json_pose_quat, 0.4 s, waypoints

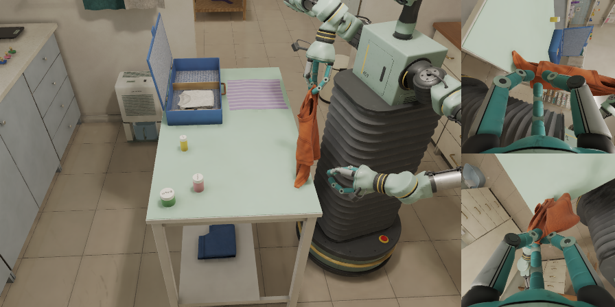R 442 128 1212, 27 24 -93, -94 -16 -31, 1, tips 0 0 145, -4 13 143, -12 2 149. L 424 320 983, 50 -78 -37, 60 0 80, 16, tips 0 16 147, 14 -8 147, -13 -8 146. Base. Camera 1008 1060 1855, -22 -72 -66, -96 30 -1
{"right": {"position": [0.442, 0.128, 1.212], "rotation": [0.180, -0.760, 0.624, -0.027], "gripper": 0.001, "thumb": [0.000, 0.000, 0.145], "index": [-0.004, 0.013, 0.143], "middle": [-0.012, 0.002, 0.149]}, "left": {"position": [0.424, 0.320, 0.983], "rotation": [0.561, 0.706, 0.432, 0.010], "gripper": 0.016, "thumb": [0.000, 0.016, 0.147], "index": [0.014, -0.008, 0.147], "middle": [-0.013, -0.008, 0.146]}, "base": [0.000, 0.000, 0.000]}

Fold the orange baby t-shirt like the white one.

{"right": {"position": [0.476, 0.100, 1.207], "rotation": [0.162, -0.761, 0.628, -0.028], "gripper": 0.047, "thumb": [0.000, 0.027, 0.123], "index": [-0.028, -0.016, 0.112], "middle": [0.031, -0.018, 0.109]}, "left": {"position": [0.424, 0.319, 0.983], "gripper": 0.015, "middle": [-0.014, -0.008, 0.146]}}
